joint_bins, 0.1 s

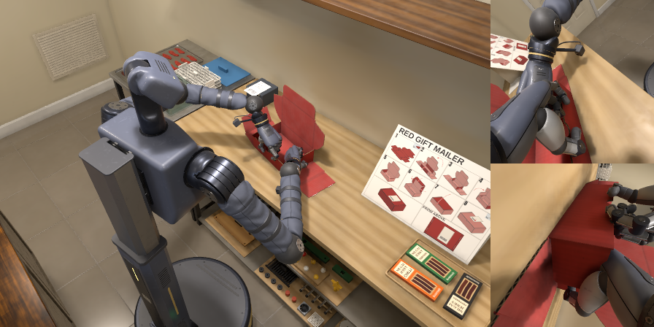R joints 13 35 -33 106 16 -33 -46, 590 -177 832, 81 -25 -53, 31 95 3, 0, tips 18 37 107, 19 50 108, 6 46 61, -10 43 56, -22 42 51. L joints 73 16 -89 77 104 -57 -53, 502 -60 853, 0 0 -100, 24 97 0, 28, tips 16 -17 107, 16 -76 107, 6 -43 74, -10 -40 66, -22 -39 60. Torso joints 687. Base. Camera -437 -774 1975, 53 48 -70, 63 -77 -5

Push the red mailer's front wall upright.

125 122 132 129 120 124 131 0 128 128 128 128 128 128 128 128 128 128 128 128 128 128 128 128 127 128 126 128 127 127 78 128 128 128 128 128 128 128 128 128 128 128 128 128 128 128 128 128 128 128
